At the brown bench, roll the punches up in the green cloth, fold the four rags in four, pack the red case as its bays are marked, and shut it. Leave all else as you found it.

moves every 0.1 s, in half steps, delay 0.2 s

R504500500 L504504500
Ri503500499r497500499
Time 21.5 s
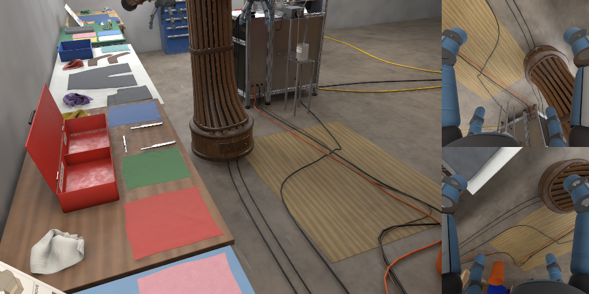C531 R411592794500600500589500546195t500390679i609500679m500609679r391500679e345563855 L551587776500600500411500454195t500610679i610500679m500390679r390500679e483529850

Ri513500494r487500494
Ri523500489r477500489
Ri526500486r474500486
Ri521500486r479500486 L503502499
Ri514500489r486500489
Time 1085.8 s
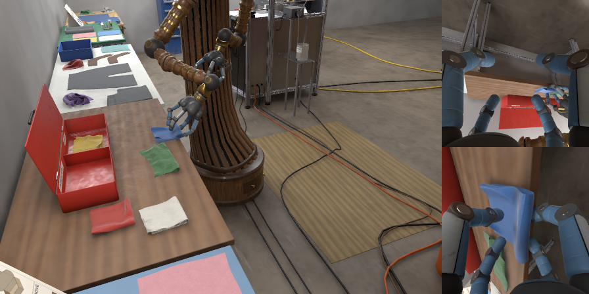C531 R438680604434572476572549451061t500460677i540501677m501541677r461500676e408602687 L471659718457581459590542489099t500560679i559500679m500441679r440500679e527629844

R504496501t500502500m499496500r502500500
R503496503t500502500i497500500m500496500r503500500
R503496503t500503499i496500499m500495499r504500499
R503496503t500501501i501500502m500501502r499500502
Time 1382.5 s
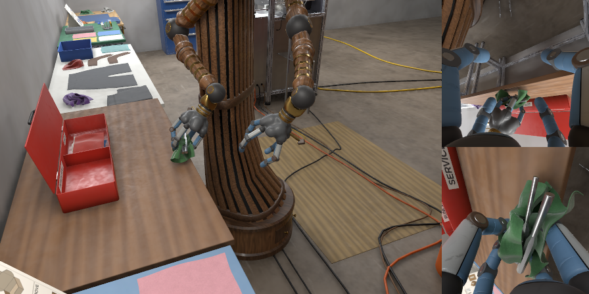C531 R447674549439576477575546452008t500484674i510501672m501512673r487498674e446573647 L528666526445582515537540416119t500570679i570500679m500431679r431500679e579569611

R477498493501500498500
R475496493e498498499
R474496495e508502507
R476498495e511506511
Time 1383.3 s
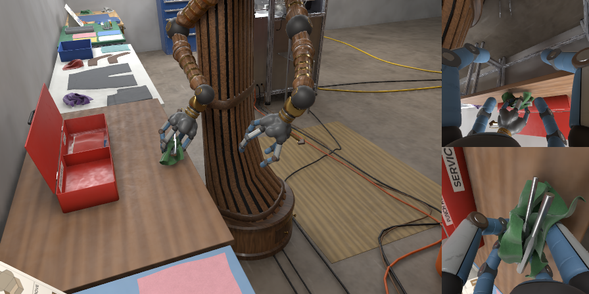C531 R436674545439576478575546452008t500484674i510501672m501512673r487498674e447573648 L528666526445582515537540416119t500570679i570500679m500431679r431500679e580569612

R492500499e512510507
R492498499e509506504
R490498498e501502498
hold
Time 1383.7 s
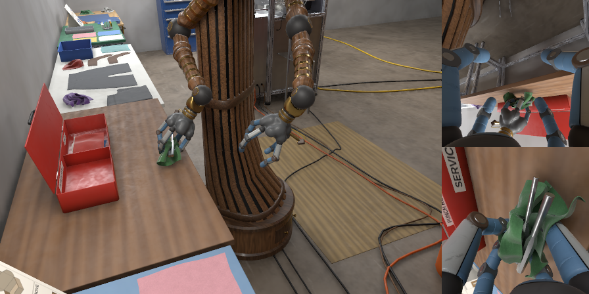C531 R433675544439576478575546452008t500484674i510501672m501512673r487498674e449574649 L528666526445582515537540416119t500570679i570500679m500431679r431500679e579569611

hold
hold
R501496503
R499496502499500497500
R497500501502500494500
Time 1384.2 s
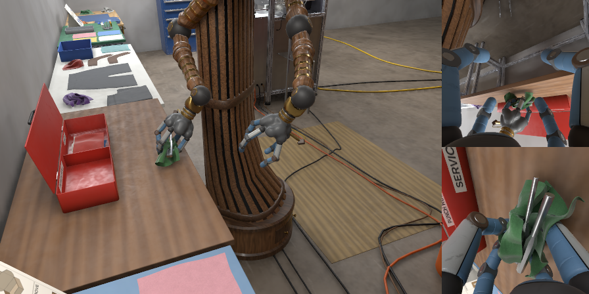C531 R432675544439576478575546452008t500484674i510501672m501512673r487498674e449574649 L528666526445582515537540416119t500570679i570500679m500431679r431500679e579569611

R494502500504500491500
R492504499505500487500e495496496
R490504498505500487500e504502501
R492504499503500486500e506506502
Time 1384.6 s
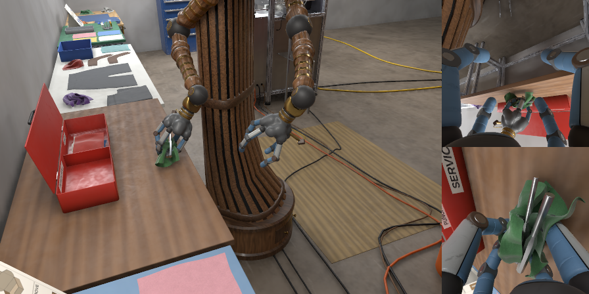C531 R431675543443579479577543453008t500484674i510501672m501512673r487498674e448573648 L528666526445582515537540416119t500570679i570500679m500431679r431500679e579569611

R492502499503500486500e502504501
R490502498506500485500e494498493
R490504498507500481500e496500492
R488504498506498479500e508510496
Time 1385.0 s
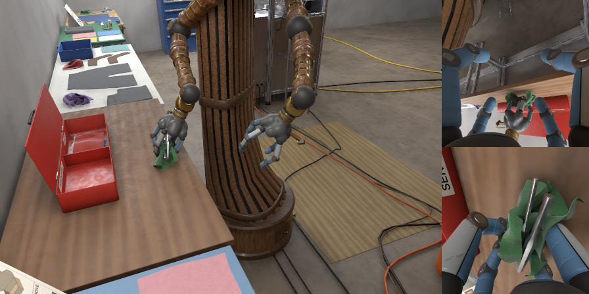C531 R430677543451586482581536454008t500484675i510501672m501512673r487498674e449574649 L528666526445582515537540416119t500570679i570500679m500431679r431500679e580569612

R486504497506498479500e514518497
R488504498508500479500e512518490
R490504498507500481500e498510482
R490502498507500481500e490504481
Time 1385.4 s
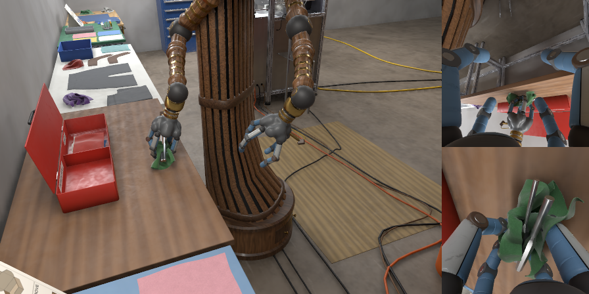C531 R427679542465593487586526456008t500484675i510501672m501512673r487498674e450575649 L528666526445582515537540416119t500570679i570500679m500431679r431500679e580569612

R490500498507500481500e494506483
R492500499504500482500e498510482
R494500498504500484500t500510495i488499493m499486492r516502490e498510482
R497498501504500489500t500508496i491499495m499489494r513502492
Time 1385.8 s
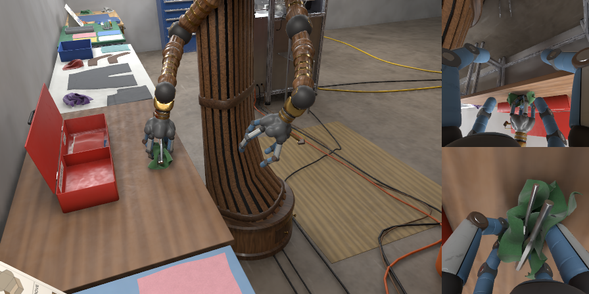C531 R426680541478597492589516458008t500484675i510501672m501512673r487498674e450577646 L528666526445582515537540416119t500570679i570500679m500431679r431500679e580569611

R499500502t500507497i492499496m499490495r512502494
R499502502501500498500t500503498i497499498m499495497r507502496
R501502503501500498500t500496501i507499503m499505502r496502501
R501500503501500496500t500490503i515499506m499513505r488502504
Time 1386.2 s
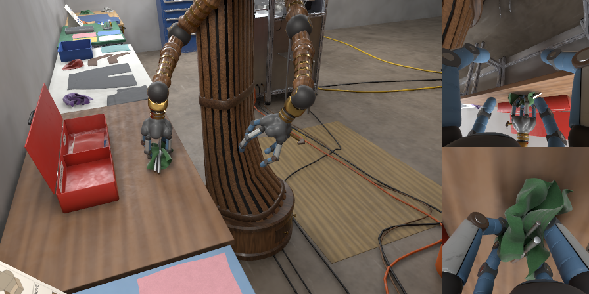C531 R425680541485599494590512458009t500484675i510501672m501512674r487498675e449578644 L528666526445582515537540416119t500570679i570500679m500431679r431500679e580569611

Rt500491504i515500506r488502505
R500498500499500497500t500490503i517500505m499515504r485501504
R502498501499500497500t500496501i510500502r490501502
R501498503501500496500t500494500i510500501m499511501r489501500
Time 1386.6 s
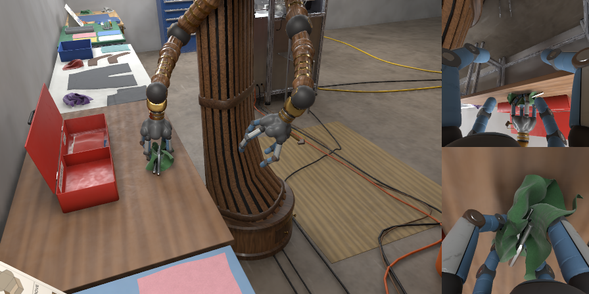C531 R425680541487599495590510458030t500475679i524500678m500525678r475499679e448577643 L528666526445582515537540416119t500570679i570500679m500431679r431500679e580569611

Rt500498500i504500500m499506500r494501500
R499498502501500498500t500495500i504500500m500504500r495501500
R501498503501500498500i500500499m500499499r500500499
R501498503501500498500
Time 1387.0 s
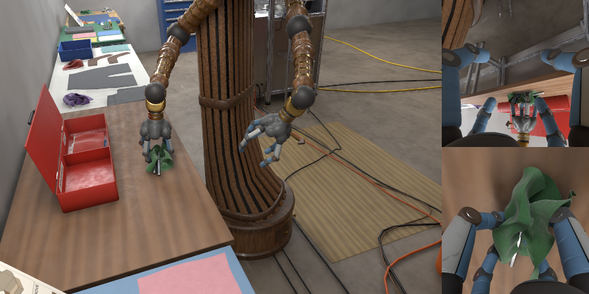C531 R426681541489599495590508458047t500469679i535500680m499536680r464500680e448577642 L528666526445582515537540416119t500570679i570500679m500431679r431500679e580569612

hold
Rr501500500
hold
Rt500497500i502499500m500502500r498500500
hold
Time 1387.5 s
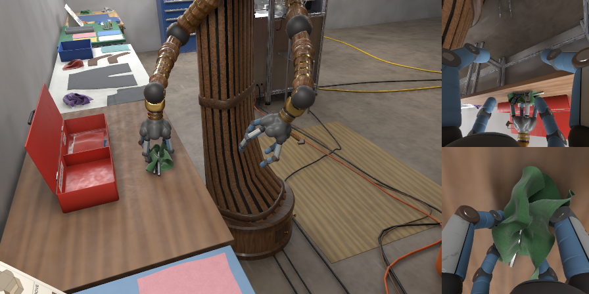C531 R426680541490599496590508458049t500466679i535500679m500535679r465500679e448577642 L528666526445582515537540416119t500570679i570500679m500431679r431500679e580569612

R499498502501500498500
R501500503501500496500t500497500i504499499m500504500r497500500
R501500503m500503500
R501498503501500498500t500495500i506500500m500505500r495500500
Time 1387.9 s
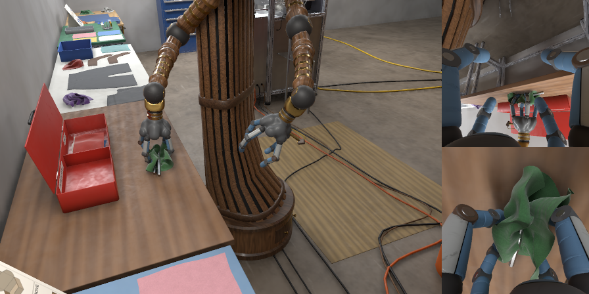C531 R426680541491599496591507458054t500463679i537500679m500537679r463500679e447577642 L528666526445582515537540416119t500570679i570500679m500431679r431500679e580569612

R501498503501500496500t500498500i503500500m500502500r497500500
Rt500495500i504501500m500505500r495500500
R499500502501500498500t500498500i502500500m500503500r497500500
R502498501501500498500t500494500i505500500m500506500r494500500
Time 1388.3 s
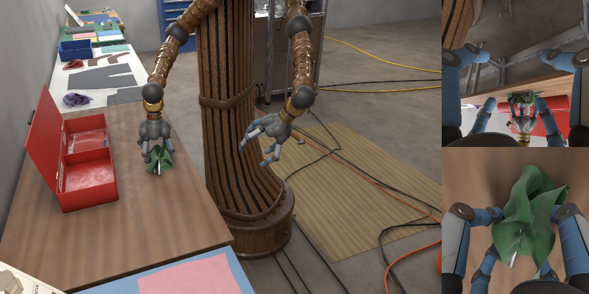C531 R426681541493600497591505458063t500459679i542500679m500541679r459500679e447577641 L528666526445582515537540416119t500570679i570500679m500431679r431500679e580569612

Rt500498500i502500500m500503500r498500500
R501498503501500498500t500494500i506500500m500506500r494500500
R501498503t500498500i502500500m500502500r498500500
R501498503499500497500t500493500i507500500m500507500r493500500
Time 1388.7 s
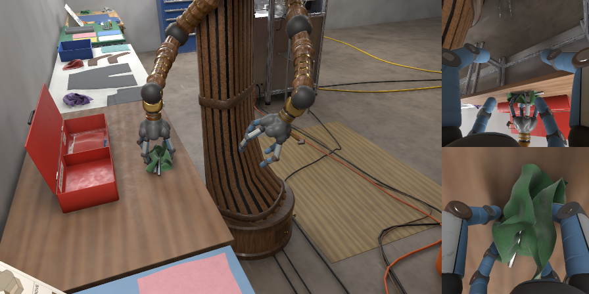C531 R426681541494600498591504458073t500454679i546500679m500546679r454500679e446577641 L528666526445582515537540416119t500570679i570500679m500431679r431500679e580569612

Rt500498500i502500500m500502500r498500500
R501500503501500498500t500494500i507500500m500507500r493500500
R504500501t500498500i502500500m500502500r498500500
R504500501501500498500t500493500i507500500m500507500r493500500
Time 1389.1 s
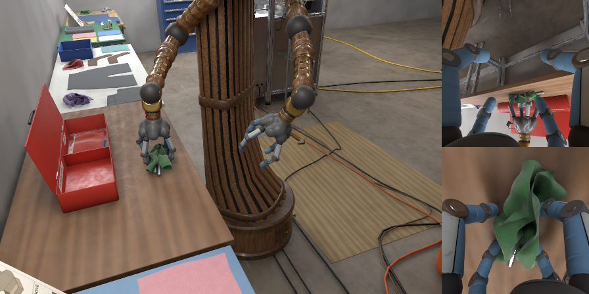C531 R426681541496600498591503458083t500448679i551500679m500551679r449500679e446577641 L528666526445582515537540416119t500570679i570500679m500431679r431500679e580569612

R501498503501500498500t500498500i502500500m500502500r498500500
R501498503501500498500t500494500i507500500m500507500r493500500
Rt500499500i502500500m500502500r497500500
R501500503501500498500t500493500i507500500m500507500r493500500
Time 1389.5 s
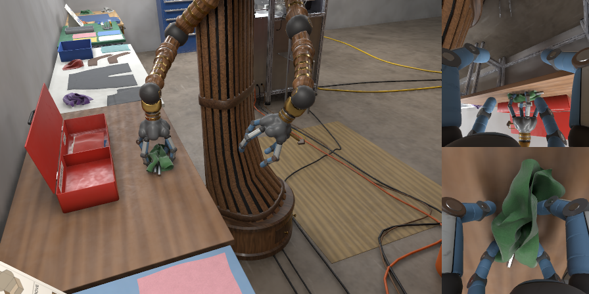C531 R427681542497600499591502458094t500443679i556500679m500557679r444500679e446577640 L528666526445582515537540416119t500570679i570500679m500431679r431500679e580569612

Rt500498500i502500500m500502500r498500500
R503498503501500498500t500493500i507500500m500507500r493500500
Rt500498500i503500500m500502500r498500500
R501498503501500498500t500494500i507500500m500507500r493500500
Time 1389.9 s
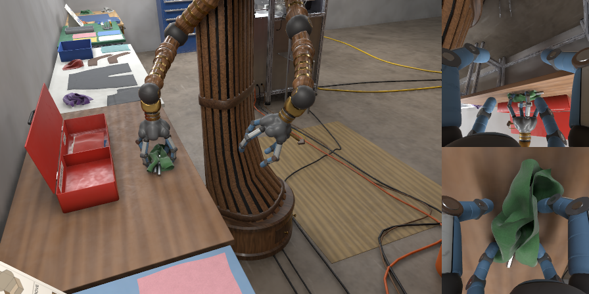C531 R427681542498600499591501458104t500438679i561500679m500562679r439500679e446577640 L528666526445582515537540416119t500570679i570500679m500431679r431500679e580569612

R501500503t500498500i503500500m500503500r497500500
R501500503501500498500t500493500i507500500m500507500r492500500
Rt500493500i508500500m500508500r492500500
R501498503
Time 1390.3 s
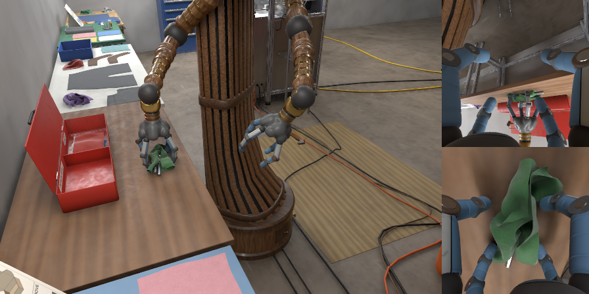C531 R428681542499600500591500458115t500433679i567500679m500567679r433500679e445577640 L528666526445582515537540416119t500570679i570500679m500431679r431500679e580569612

hold
hold
hold
R501474503t500498500i502500500m500502500r498500500 L506510502493506489500t500503500i503500500m500497500r497500500
R501452503t500497500i503500500m500503500r497500500e495490507 L511522500488512476500
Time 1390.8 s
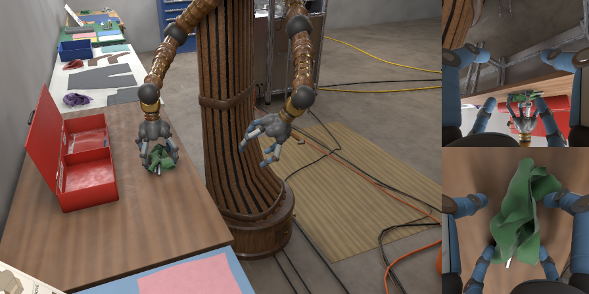C531 R428681542500600500591500458129t500426679i574500679m500574679r426500679e445577639 L528666526445582515537540416119t500570679i570500679m500431679r431500679e580569612

R501442503e509502510 L513526500485514473500t500508500i508500500m500492500r492500500
R502442501e520514510 L511526500485514473500t500502500i502500500m500497500r497500500
R508438501497500507500e518508515 L511528500486514474500t500506500i506500500m500494500r493500500
R513434499494500517500e511496523 L511528498487514472500t500502500i503500500m500497500r497500500
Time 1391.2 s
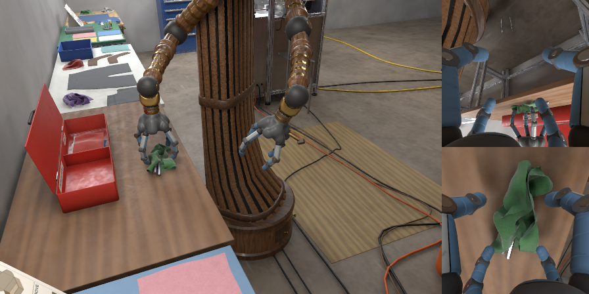C531 R428673542500600500591500458133t500424679i576500679m500577679r424500679e446576642 L530670525458590513535529411127t500574679i573500679m500427679r427500679e579571613

R518432498492500521500 L513528499485514471500t500507500i508500500m500492500r492500500
R518436498492500521500e490476520 L513528499485514473500t500502500i502500500m500498500r498500500
R512460502495500513500e484476509 L513528500485512473500t500506500i506500500m500493500r494500500
R504486501 L513528500485512471500t500502500i502500500m500498500r498500500
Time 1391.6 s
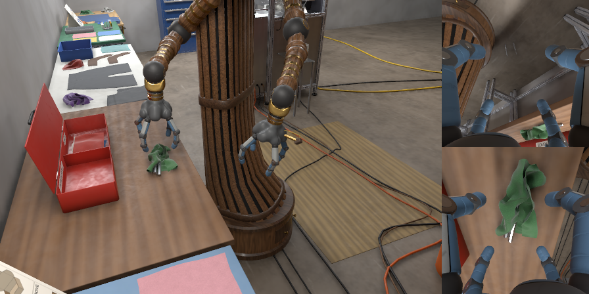C531 R430659541490599496590508458134t500423679i577500679m500577679r423500679e449575647 L534677524478597507529513405138t500579679i579500679m500421679r421500679e577572614

L511530500485514471500t500507500i507500500m500493500r493500500
L511530498485514473500t500501500i501500500m500499500r499500500
L513530500485514473500t500505500i506500500m500494500r494500500
L513526500486514475500t500510500i510500500m500490500r490500500
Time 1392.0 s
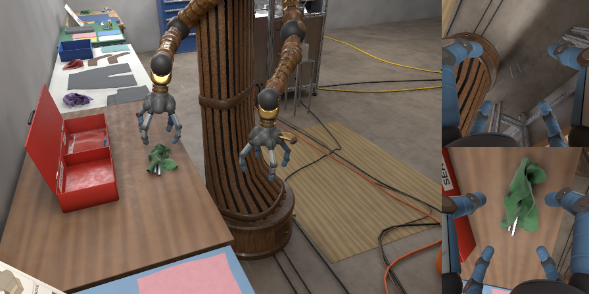C531 R431653541484598493590512458134t500423679i577500679m500577679r423500679e447572649 L537684523499600497520497402148t500584679i584500679m500416679r416500679e574574616

L506516500491508484500t500514500i515500500m500485500r485500500
Lt500514500i517500500m500483500r483500500
Lt500514500i515500500m500485500r485500500
hold
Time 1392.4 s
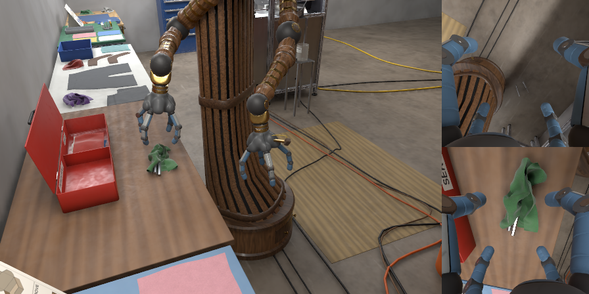C531 R431653541484598493590512458134t500423679i577500679m500577679r423500679e447572649 L540690522515598487510486402170t500595679i595500679m500405679r405500679e569576617

hold
hold
L502496505
hold
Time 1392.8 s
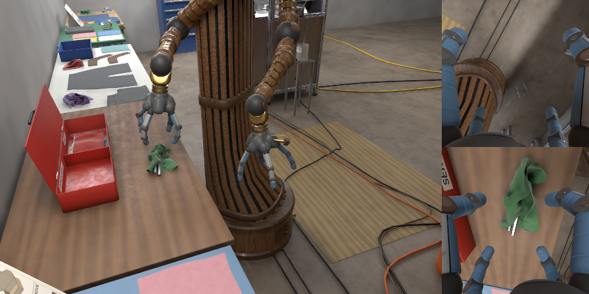C531 R431654541484598494590512458134t500423679i577500679m500577679r423500679e447572649 L540690522516598487510485402195t500609679i610500679m500390679r390500679e569576617

hold
hold
R501502498500502500500i498500500m500499500r502500500e508514490 L496488500504494508500
R500504494501502498500t500505500i492500500m500492500r508500500e514524486 L491476501506490517500
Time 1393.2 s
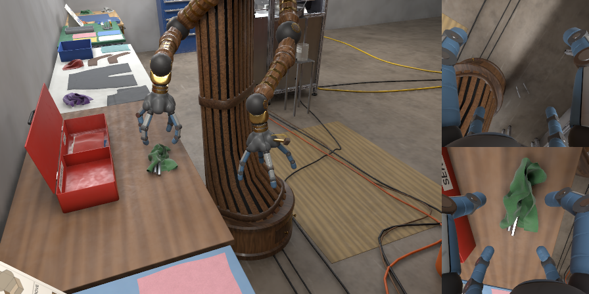C531 R431654541484598493590512458134t500423679i577500679m500577679r423500679e447572649 L540689523516598487510485402195t500609679i610500679m500390679r390500679e570576617

R501506492501502498500t500502500i498500500m500498500r502500500e508522484 L492472499508488520500
R501506492501504498500t500504500i495500500m500495500r505500500 L494474500509486521500
R501504492t500504500i496500500m500496500r504500500 L491474501509486521500
R500504494501502498500i495500500m500495500r505500500 L491474501509486521500
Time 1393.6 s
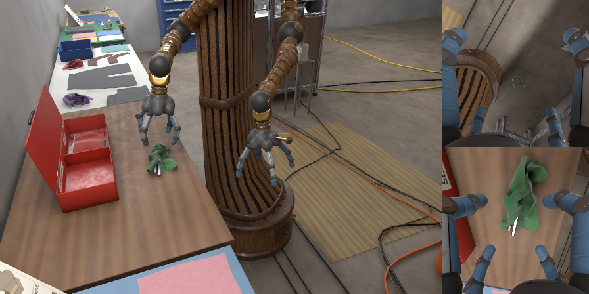C531 R431655540485599494589511457127t500426679i572500679m500573679r428500679e449575648 L538686522507599491517490402195t500609679i610500679m500390679r390500679e573576617

R500504496501504498500t500505500i495500500m500495500r505500500 L491474501508488520500
R498504493t500505500i495500500m500495500r505500500 L493474502508488520500
R498504493501502498500t500505500i495500500m500495500r505500500 L493476502509486521500
R501506492499502497500t500505500i495500500m500495500r505500500 L492474499509486521500
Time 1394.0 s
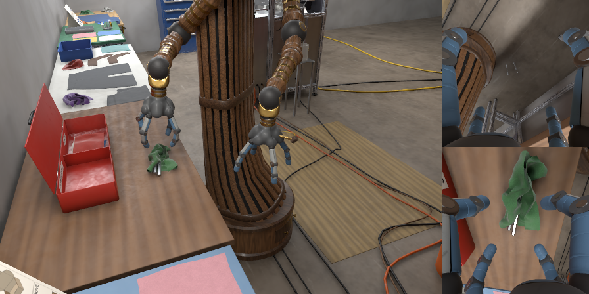C531 R431656538486599495588510454118t500430679i568500679m500568679r432500679e449577645 L535680522492600498528500404195t500609679i610500679m500390679r390500679e576575616

R501506492499504497500t500505500i495500500m500495500r505500500 L491474501509486521500
R500504494t500505500i495500500m500495500r505500500 L493476502509486521500
R500504494501502498500t500506500i495500500m500495500r505500500 L493476502508488520500
R498504493501502498500t500506500i495500500m500494500r505500500 L491474501508488520500
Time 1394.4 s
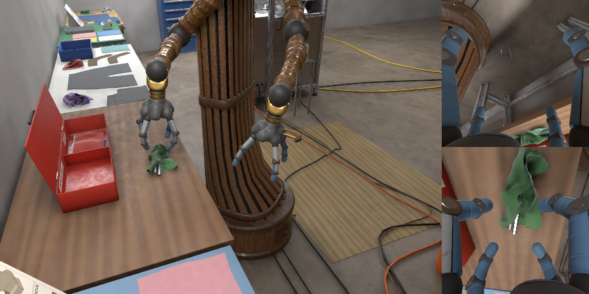C531 R431657536488599495588508452106t500437679i562500679m500563679r438500679e449578643 L533675522477597503537512408195t500609679i610500679m500390679r390500679e578573615

R498504493501504498500t500506500i495500500m500494500r505500500 L490476503509486521500
R500504494t500506500i495500500m500494500r505500500 L490476503509486521500
R500506494501502498500t500505500i495500500m500494500r505500500 L490476503508488520500
R500506494501504498500t500506500i495500500m500494500r505500500 L491474501508488520500
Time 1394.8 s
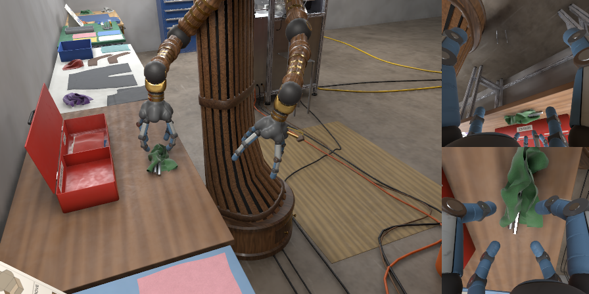C531 R430659534489599496587507451092t500444679i556500679m500556679r443500679e449580640 L530670522462592506544524413195t500609679i610500679m500390679r390500679e580573614

R501504492i495500500m500495500r505500500 L493474502509486521500
R499504491499502497500t500506500i495500500m500494500r505500500 L493476502508488518500
R498504493499502497500i495500500r505500500 L495486502504492512500
R498504495501504498500t500505500i495500500m500494500r505500500
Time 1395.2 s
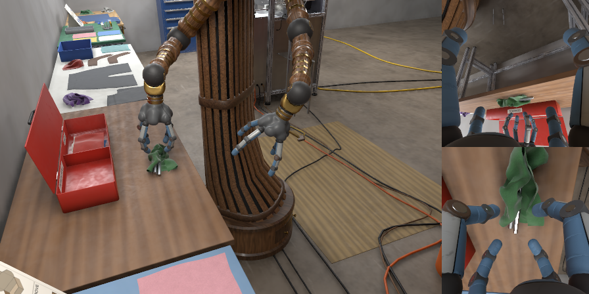C531 R430660532491600497586507449078t500452679i551500679m500549679r449500679e448581637 L528664521448585507548536420195t500609679i610500679m500390679r390500679e582573614

R500504494i495500500r505500500
R500504494501502498500t500505500i495500500m500494500r505500500
R498506493i495500500r505500500
R498504493499504497500t500502499i498500499m500497499r502500499
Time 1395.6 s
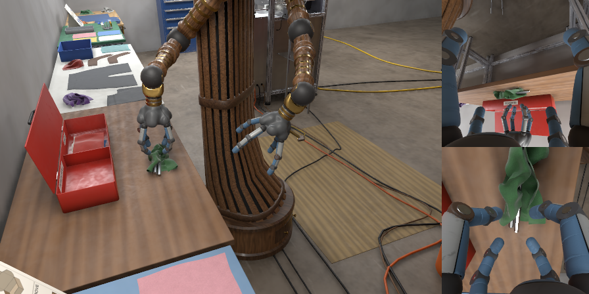C531 R430661530492600498585505447066t500457679i545500679m500543679r455500679e448582635 L527663521443582507549540422195t500609679i610500679m500390679r390500679e582573615

R501502496t500506498i492500498m500492497r508500498
Rt500501500i498500500m500499500r502500500
hold
hold
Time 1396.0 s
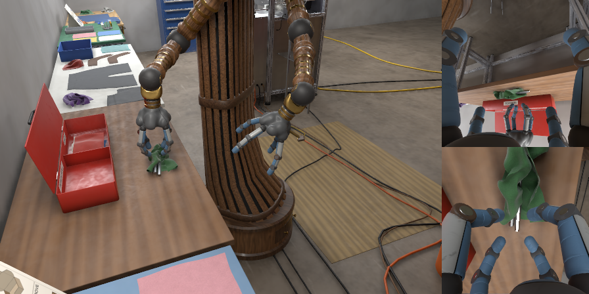C531 R430662528494600498584504445056t500462678i539500678m500538678r461500678e448583633 L527663521443582507549540422195t500609679i610500679m500390679r390500679e582573615

hold
R499498502
hold
L499498504
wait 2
L500498504
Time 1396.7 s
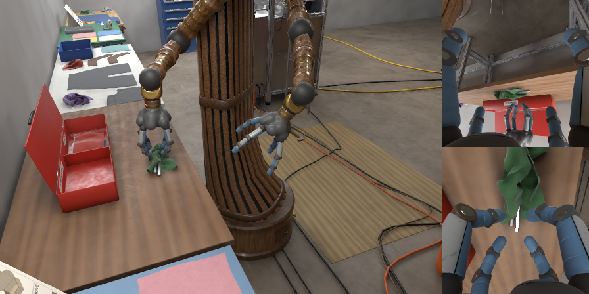C531 R430662528494600498584504445056t500462679i538500678m500538679r462500679e448583633 L527663521443582507549540422195t500609679i610500679m500390679r390500679e582573615

hold
R500500500t500501500m500499500r501500500
R500502496500502500500t500505498i494500498m500493498r506500498
R500504494501502498500t500502500i499500500m500498500r502500500
R500506494501502498500t500504500i497500500m500496500r504500500
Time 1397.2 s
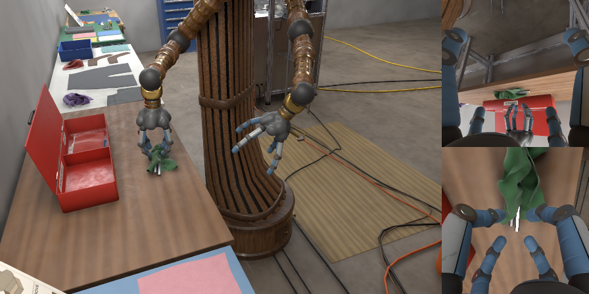C531 R430663528494600498584504445056t500462679i538500678m500538679r462500679e448583633 L527663521443582507549540422195t500609679i610500679m500390679r390500679e583573615

R498504493501504498500t500503501i498500501m500497501r502500501
R498504493t500504500m500496500r504500500
R500504494501502498500t500505500i496500500m500495500r504500500
R500506494501502498500t500505500i496500500m500495500r504500500
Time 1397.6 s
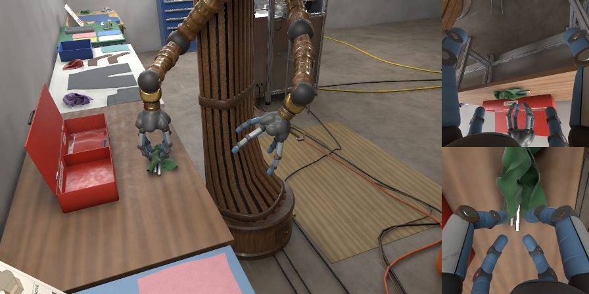C531 R430664526495600498582503443047t500467679i535500678m500533679r466500678e448584630 L527663521443582507549540422195t500609679i610500679m500390679r390500679e583573615

R499504491499504497500t500504500i491500500m500495500r504500500
R499504491t500505500i496500500m500495500r504500500
R498504493501502498500t500505500i495500500m500495500r504500500
R498504495501502498500t500505500i495500500m500495500r504500500
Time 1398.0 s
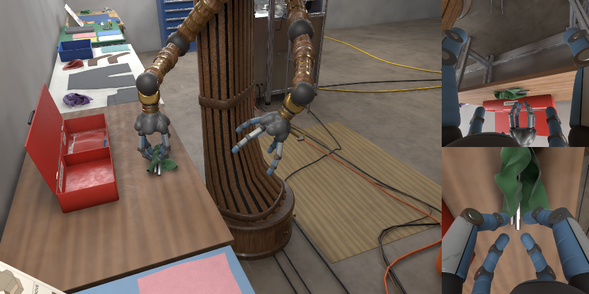C531 R430665524497600499581502442035t500473679i530500679m500528679r470500679e448585628 L527663521443582507549540422195t500609679i610500679m500390679r390500679e583574615

R500504494501504498500t500505500m500495500r509500500
R500506494t500505500i495500500m500494500r505500500
R500506494501502498500t500505500i495500500m500494500r505500500
R498504493499504497500t500505500i495500500m500494500r505500500
